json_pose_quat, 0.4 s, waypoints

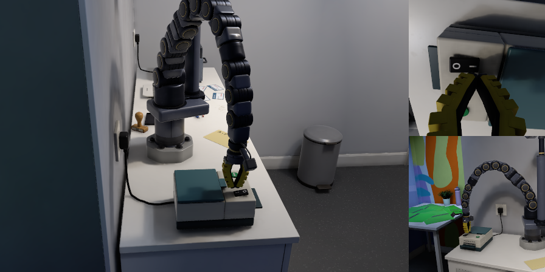R 410 0 119, 0 0 -100, -36 -93 0, 0. Camera 1116 -487 661, -78 44 -44, 47 88 3
{"arm": {"position": [0.410, 0.000, 0.119], "rotation": [0.000, -0.984, 0.181, -0.002], "gripper": 0.000}}

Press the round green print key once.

{"arm": {"position": [0.351, 0.034, 0.121], "rotation": [0.000, -0.984, 0.180, -0.002]}}
